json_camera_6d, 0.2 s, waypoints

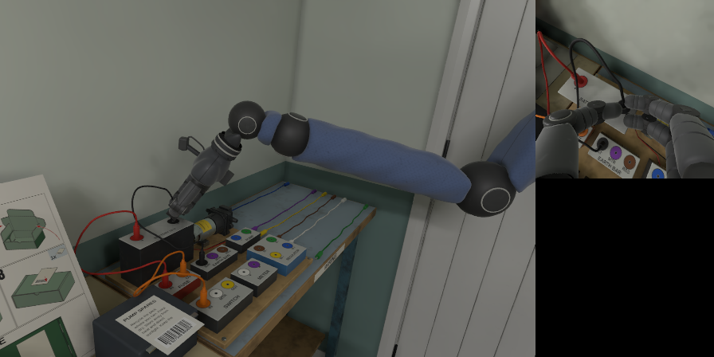R -206 72 810, -62 72 30, 9 -32 94, 2, tips 0 -16 160, 15 8 160, -15 9 158. Base. Camera 1304, 8 -94 -33
{"arm": {"position": [-0.206, 0.072, 0.810], "rotation": [-0.776, -0.617, -0.133, 0.092, -0.319, 0.943], "gripper": 0.002, "thumb": [0.000, -0.016, 0.160], "index": [0.015, 0.008, 0.160], "middle": [-0.015, 0.009, 0.158]}, "base": [0.000, 0.000, 0.000]}

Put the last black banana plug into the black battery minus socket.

{"arm": {"position": [-0.207, 0.092, 0.817], "rotation": [-0.815, -0.567, -0.118, 0.093, -0.328, 0.940], "gripper": 0.000, "thumb": [0.000, -0.009, 0.156], "index": [0.015, 0.002, 0.158], "middle": [-0.015, 0.009, 0.158]}, "base": [0.000, 0.000, 0.000]}
